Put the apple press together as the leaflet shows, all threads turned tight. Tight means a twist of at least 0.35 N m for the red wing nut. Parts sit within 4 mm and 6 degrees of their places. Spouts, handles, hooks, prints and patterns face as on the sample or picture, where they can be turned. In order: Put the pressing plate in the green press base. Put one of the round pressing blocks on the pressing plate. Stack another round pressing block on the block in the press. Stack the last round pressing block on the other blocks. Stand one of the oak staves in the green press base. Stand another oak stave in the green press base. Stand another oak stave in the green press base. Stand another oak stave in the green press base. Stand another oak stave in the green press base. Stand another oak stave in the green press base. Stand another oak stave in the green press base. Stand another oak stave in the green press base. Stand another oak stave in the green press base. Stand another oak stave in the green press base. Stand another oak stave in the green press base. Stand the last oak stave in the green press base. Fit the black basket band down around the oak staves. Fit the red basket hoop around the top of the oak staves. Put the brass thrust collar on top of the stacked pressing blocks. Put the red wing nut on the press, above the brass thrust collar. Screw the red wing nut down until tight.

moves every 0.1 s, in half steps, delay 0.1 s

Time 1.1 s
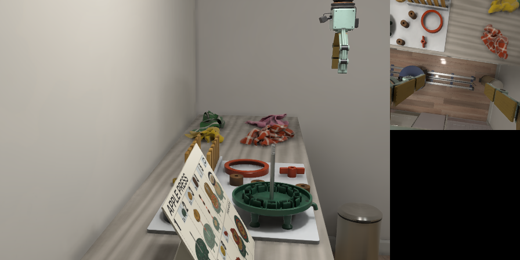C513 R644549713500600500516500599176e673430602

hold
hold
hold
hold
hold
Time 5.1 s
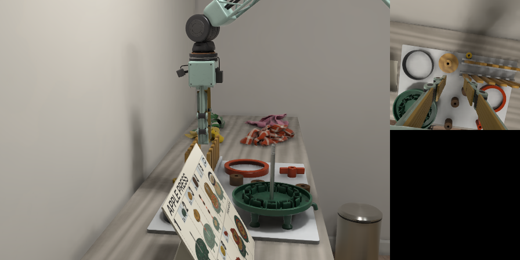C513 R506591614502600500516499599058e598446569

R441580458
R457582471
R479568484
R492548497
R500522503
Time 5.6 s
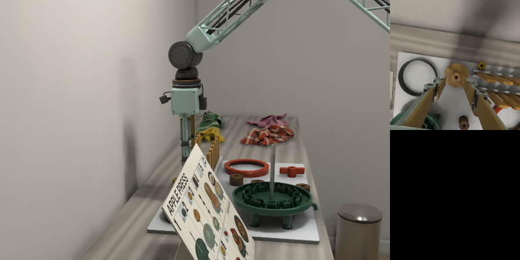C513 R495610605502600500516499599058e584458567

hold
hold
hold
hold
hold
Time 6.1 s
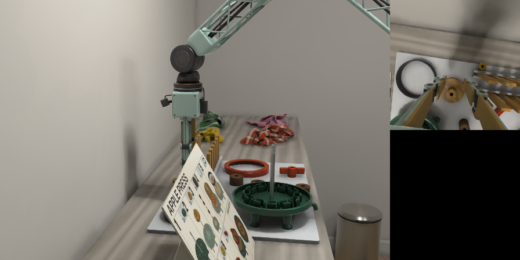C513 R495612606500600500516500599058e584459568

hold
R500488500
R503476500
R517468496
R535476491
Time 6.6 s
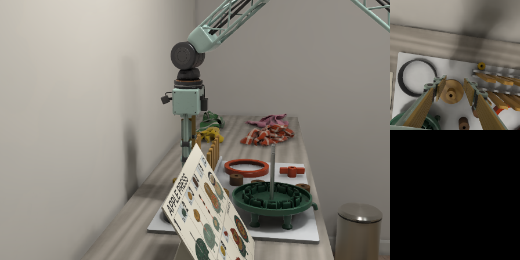C513 R495609606500600500516500599058e585458568

R559496486
R572520483
R569540483
R555546484
R532544491
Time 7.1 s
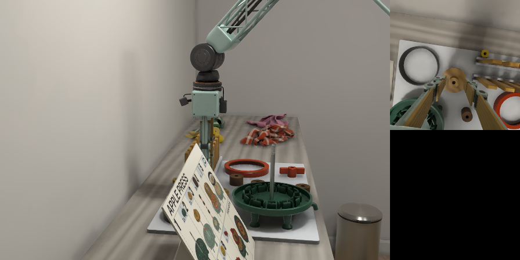C513 R510612602499600500516500599058e592450566

R513532497
R502518499
R500506500
hold
hold
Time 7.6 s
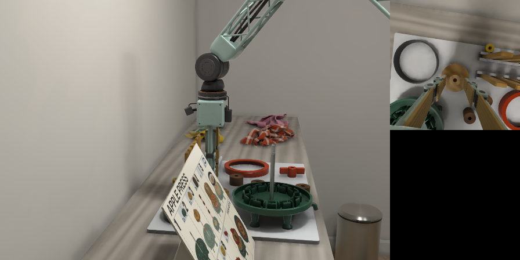C513 R513618601500600500516500599058e591451567

R498512501
R497522500
R497536500
R500538497
R502532499
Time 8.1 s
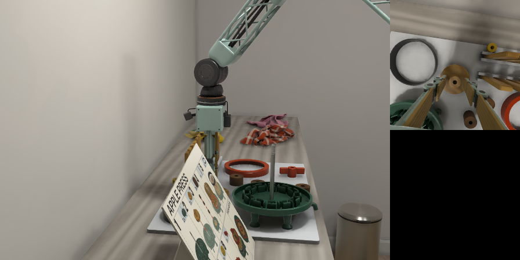C513 R513623601500600500516500599058e589453568

R500522500
R498512501
R500506500
hold
hold
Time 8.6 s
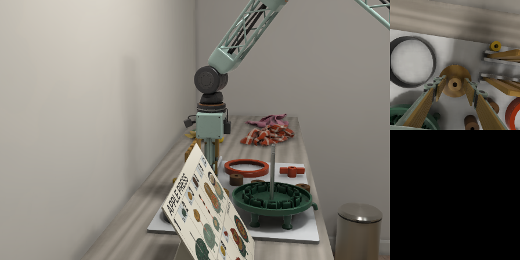C513 R513627601500600500516500599058e587456569

hold
hold
R500500500500500500472
hold
hold
hold
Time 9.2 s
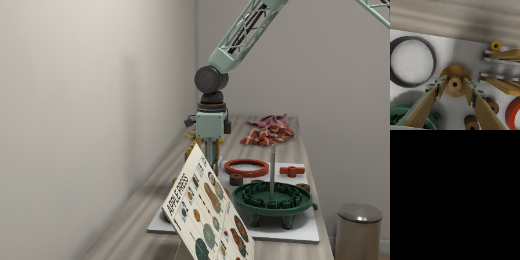C513 R513627601500600500516500599045e587456569

hold
hold
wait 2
R500498500
R500494500
R500482500
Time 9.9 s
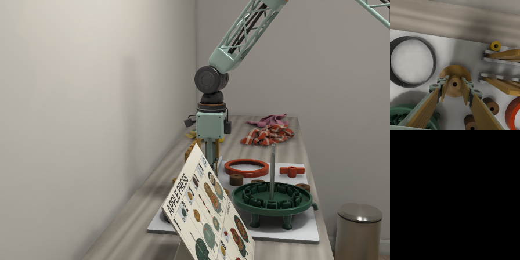C513 R513627601500600500516500599039e587456569

R500466500
R503444497
R508420494
R517400486
R525394476
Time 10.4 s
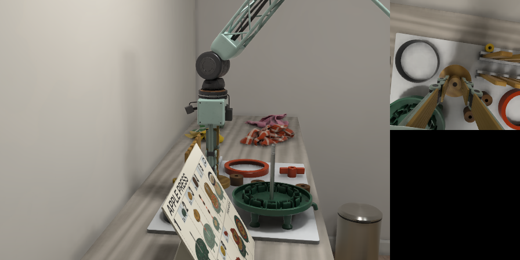C513 R514614600499600500516500599039e592450566

R534394469
R541398462
R549404456
R553410452
R558414448
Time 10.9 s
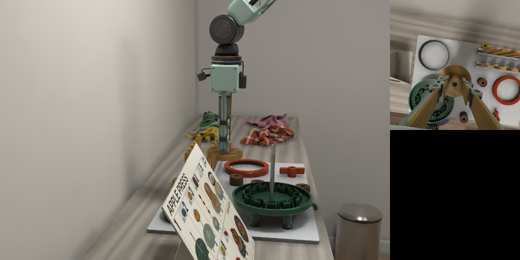C513 R524588591499600501516499599039e610433556

R563420444
R567426437
R570434435
R573442432
R578454431
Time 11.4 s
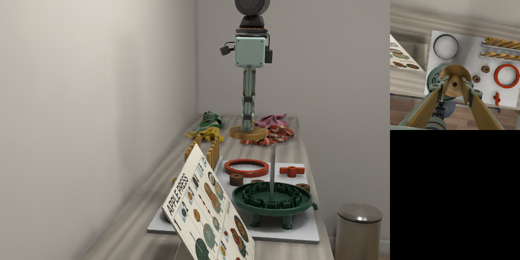C513 R541569576498600501516499599039e631418544

R572476436
R560502447
R538524465
R520536483
R506530495
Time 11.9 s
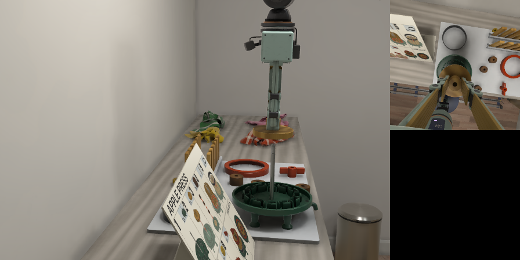C513 R555568563499600501516499599039e646411535

R502516499
hold
R500498500
hold
hold
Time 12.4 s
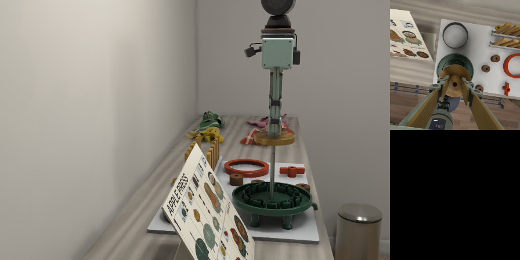C513 R555571562500600500516500599039e643412536

R498506501
R497514503
R496520501
R500522500
R502534499
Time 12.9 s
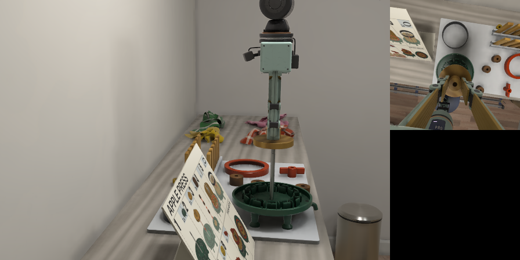C513 R555574563500600500516500599039e641413537

R500548500
R500564500
R500572500
R500576500
R502576499
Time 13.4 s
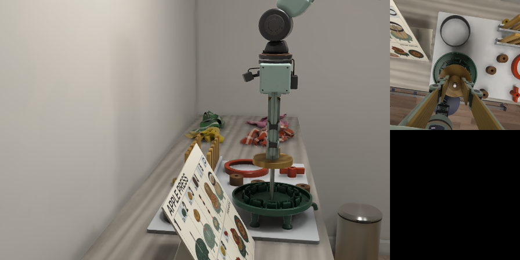C513 R555589563500600500516500599039e632417540

R500576500
R500576500
R500572500
R500562500
R500544500
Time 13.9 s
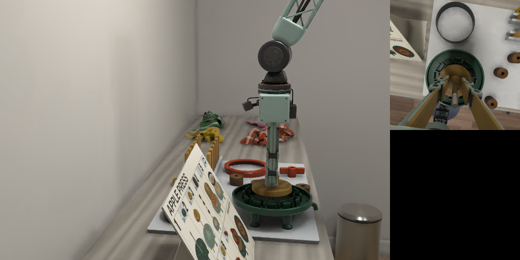C513 R555609563500600500516500599039e618425544

R502524499
R500510500
R500506500
R500504500
hold
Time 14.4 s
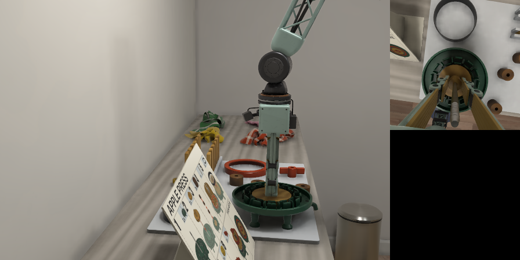C513 R555615563500600500516500599039e613428545

hold
R500504500500500500515
hold
hold
hold
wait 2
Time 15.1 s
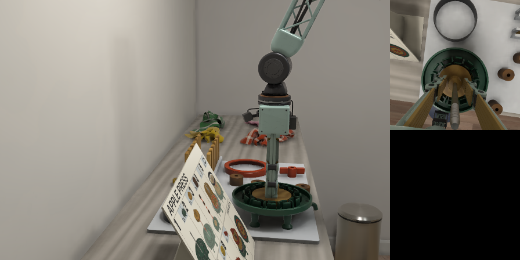C513 R555615563500600500516500599054e612429546

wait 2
R500484500
R500462500
R502432499
R500412500
R500396500
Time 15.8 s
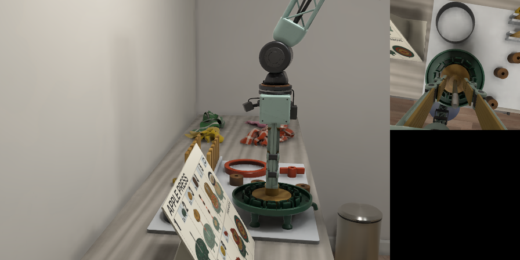C513 R555606563499600500516500599054e618425544

R501388502
R500386503
R500394506499500498512
R497414524
R498442547
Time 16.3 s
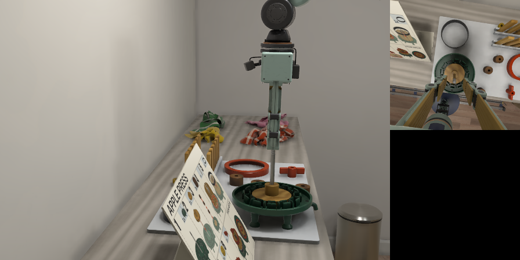C513 R555578563499600500516500599054e638414538

R495478578
R493508600
R494536610
R496552609
R496564600
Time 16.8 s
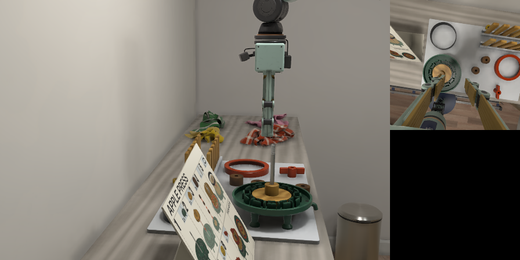C513 R554577585500600498515502599066e638416547

R495574596
R496584585
R498592578
R496598566
R496604556
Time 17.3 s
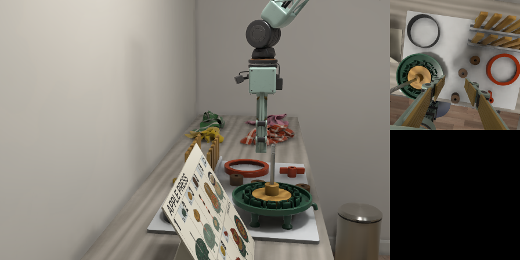C513 R553596607500600498516502599066e624426564

R498604541
R501598526
R502576512
R501552504
R500526500
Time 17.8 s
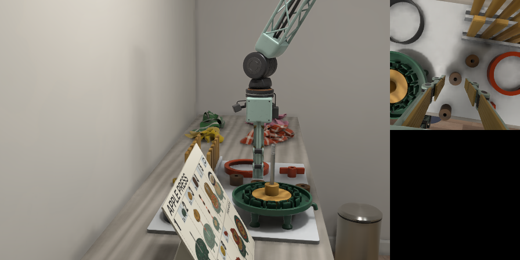C513 R552619615500600499516501599066e611439577

hold
hold
hold
R501510502
R501522502
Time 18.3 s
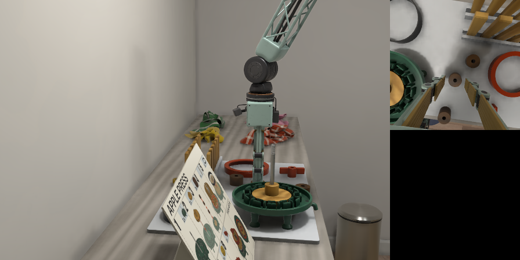C513 R552621615500600500516500599066e610440578

R501534502
R500538500
R502532499
R500522500
R500510500
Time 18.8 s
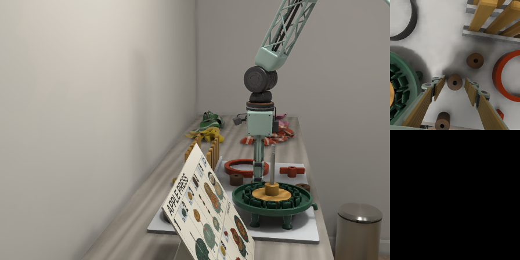C513 R553629615500600500516500599066e606445580

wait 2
R500500500
R500500500500500500472
hold
R500500500
hold
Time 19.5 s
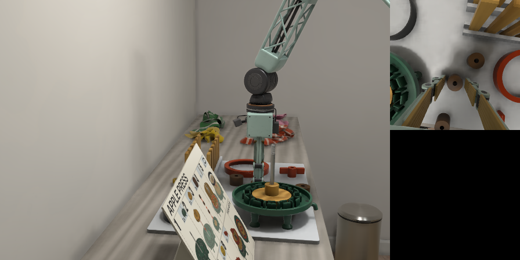C513 R553630615500600500516500599061e605445581

hold
hold
hold
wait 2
R500496500
R500492500
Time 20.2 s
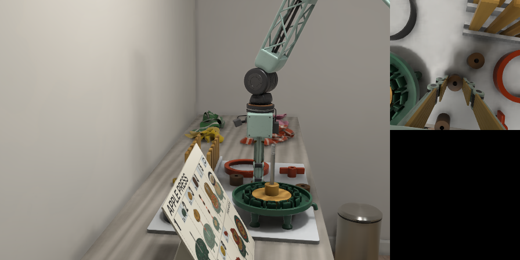C513 R553630615500600500516500599046e605445581

R500478500
R500464500
R500438494
R499418490
R500402476
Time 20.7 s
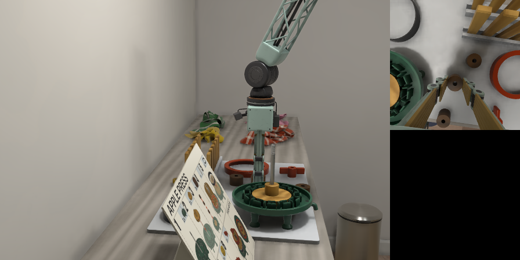C513 R552623615499600500516500599046e609441578

R501398465
R502400451
R503404442
R503410432
R503416426497500497500
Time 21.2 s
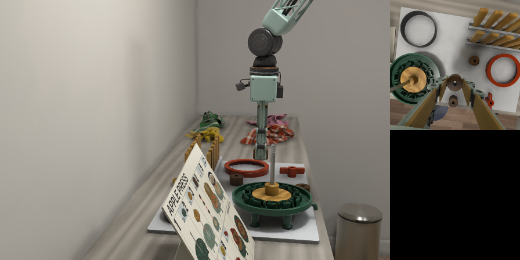C513 R553598605499600501516499599046e623426563

R505420422
R504424418
R504428412
R504436410
R505446407
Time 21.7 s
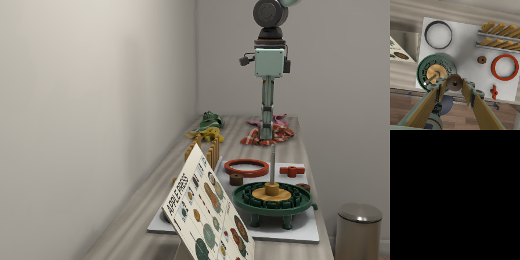C513 R554577585499600502516499599046e637416547

R504462410
R503488421
R502514441
R500530466
R501534486
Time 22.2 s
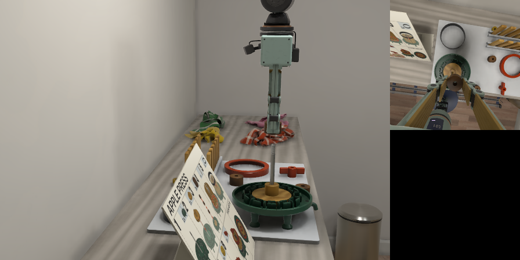C513 R555570564500600502516498599046e644412536

R500524497
hold
hold
hold
hold
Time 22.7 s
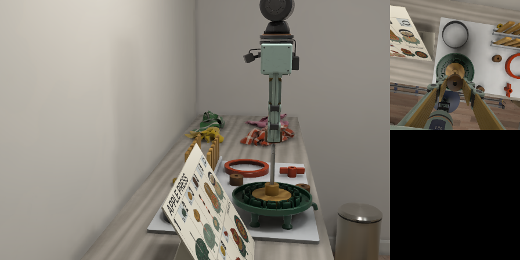C513 R555575563500600500516500599046e641413537

hold
R500506500
R500514500
R500520500
R500522500
R500532500
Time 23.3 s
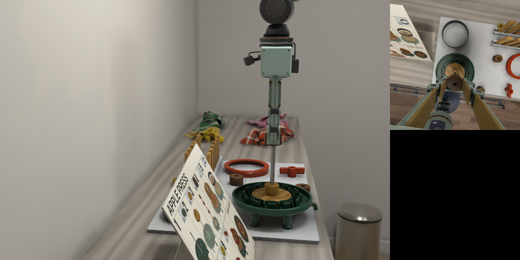C513 R555577563500600500516500599046e639414538

R500546500
R500560500
R500568500
R500572500
R500572500
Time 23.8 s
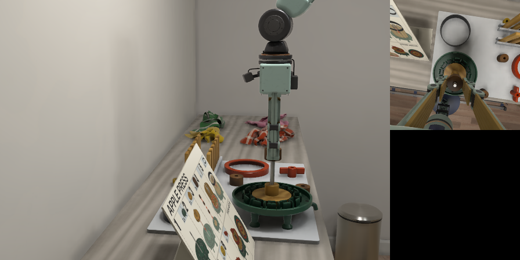C513 R555589563501600500516500599046e631418540

R500564500
R500554500
R500536500
R500520500
R500510500
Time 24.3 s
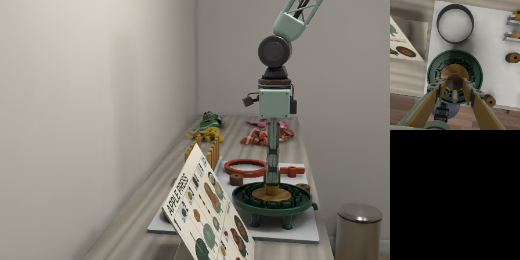C513 R555605563500600500516500599046e620424543

R500510500
hold
hold
R500504500500500500515
hold
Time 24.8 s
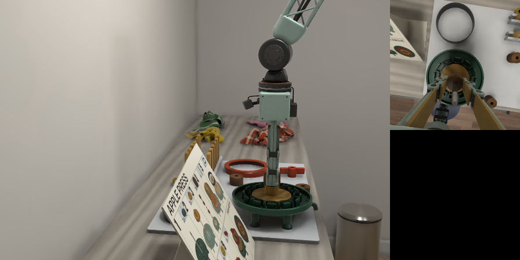C513 R555606563500600500516500599046e619424544

hold
hold
hold
hold
R500484500
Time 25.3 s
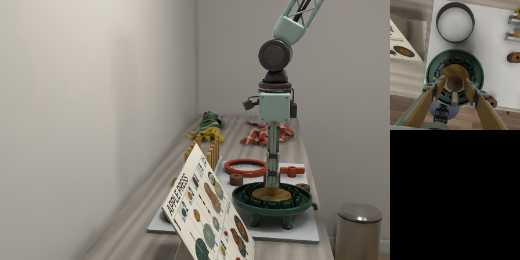C513 R555607563500600500516500599061e618424544

R503464500
R508442501
R521434503500500500504
R547444512
R576462522
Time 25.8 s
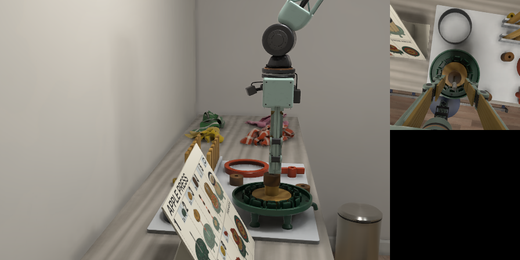C513 R558595563500600500516500599065e627419541

R593488539
R597506552
R586526566
R572538578
R554548585
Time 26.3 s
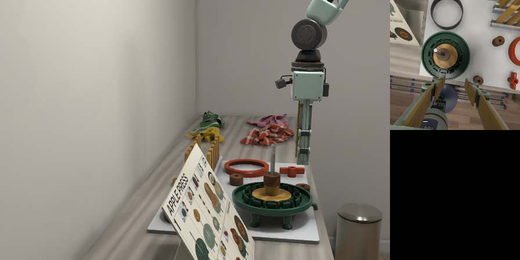C513 R580595575498600499516501599065e642414545

R541554591
R522562594
R511568593
R502572580
R499574561
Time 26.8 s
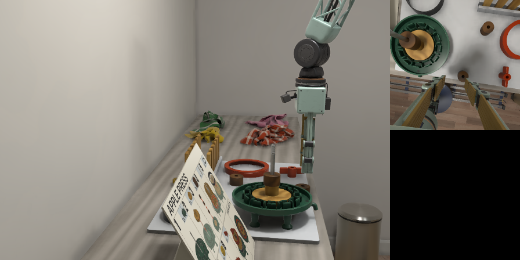C513 R587610598499600498516502599065e636421564

R499562535
R497546515
R500524503
hold
hold
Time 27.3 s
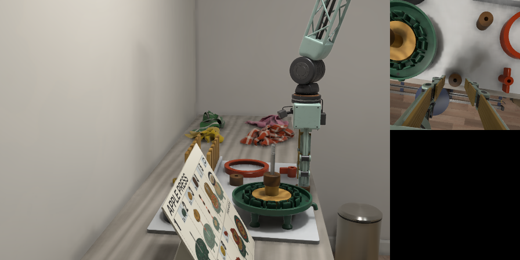C513 R587621604500600499516501599065e626429575

hold
R500510500
R502522499
R500534500
R500536500
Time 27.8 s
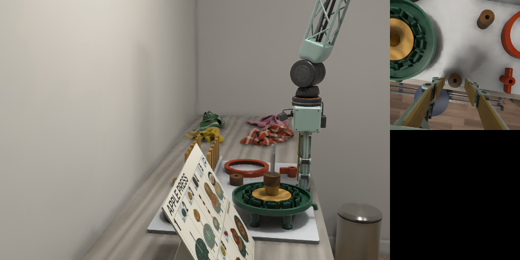C513 R587624604500600500516500599065e624430576

R501532502
R500522500
R502510499
R500504500
hold
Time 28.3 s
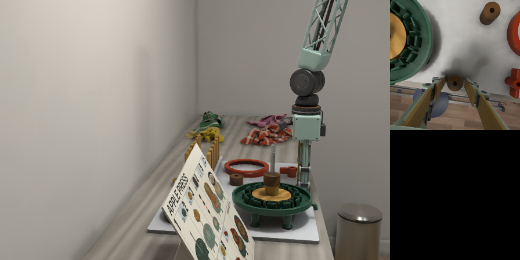C513 R587630604500600500516500599065e620435579

hold
R500500500500500500473
hold
hold
hold
hold
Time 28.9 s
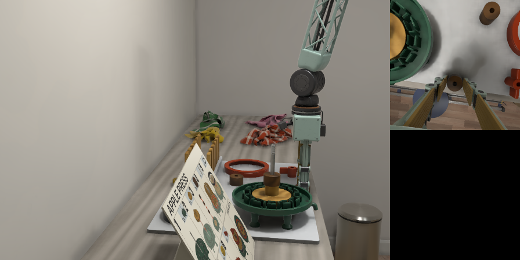C513 R587630604500600500516500599047e620435580

hold
hold
R500496500
R500492500
R502478499
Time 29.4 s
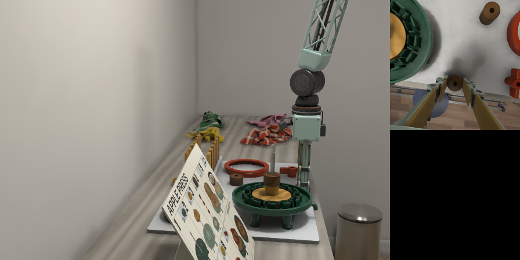C513 R587630604500600500516500599046e620435579

R499464498
R496440493
R488420486
R482406476
R474402467
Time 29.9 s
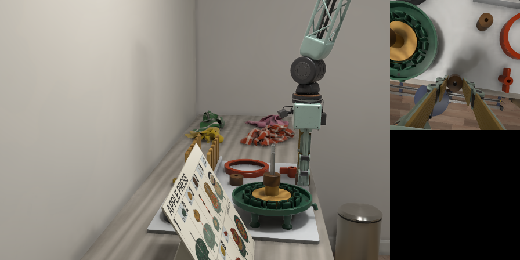C513 R586618603500600500516500599046e628427572

R466404458
R463408453
R457412447
R455416444
R452420441
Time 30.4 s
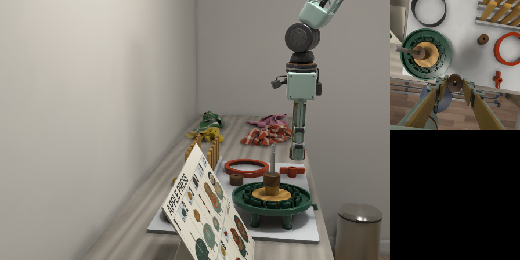C513 R578594592500600501516499599046e640416554

R451422437
R447428432
R446434430
R443444430
R443456430
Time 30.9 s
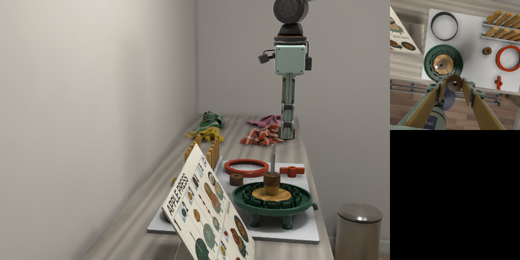C513 R566575576500600502516498599046e647411541

R451484439
R463512453
R478530474
R491532489
R499522498
